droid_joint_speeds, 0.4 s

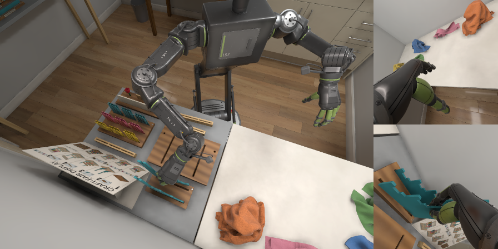R joints 95 42 -111 81 44 -84 61, 592 -401 141, -18 -54 -82, 91 -40 6, 2, tips 15 36 124, 24 53 126, 7 54 125, -10 41 59, -21 40 53. L joints 52 56 -31 130 57 -101 50, 435 250 235, 0 0 -100, -100 0 0, 96, tips 15 12 123, 21 -106 124, 4 -106 125, -13 -107 122, -28 -104 102. Torso joints 417. Base. Camera 755 -299 876, -47 3 -88, 13 99 -3

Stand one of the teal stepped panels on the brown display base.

[0.24, 0.51, -0.08, 0.75, -0.17, 0.32, -0.35, 1.00, 0.000, 0.000, 0.000, 0.000, 0.000, 0.000, 0.000, 0.000, 0.000, 0.000, 0.000, 0.000, 0.000, 0.000, 0.000, 0.01, 0.00, 0.00, -0.01, 0.00, 0.00, 0.00, 0.00, 0.000, 0.000, 0.000, 0.000, 0.000, 0.000, 0.000, 0.000, 0.000, 0.000, 0.000, 0.000, 0.000, 0.000, 0.000, -0.002, 0.000, 0.000, 0.000]
